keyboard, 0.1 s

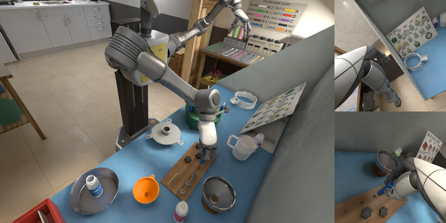R 200 553 391, 0 100 0, -2 0 -100, 8, tips 17 39 134, 27 63 136, 7 64 135, -11 47 60. L 510 267 1191, 0 100 0, -74 0 67, 104, tips 9 10 133, 25 -112 135, 7 -113 135, -11 -113 131. Base. Camera 1464, 4 65 76, 100 -7 0

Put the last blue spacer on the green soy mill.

R> r1 x8
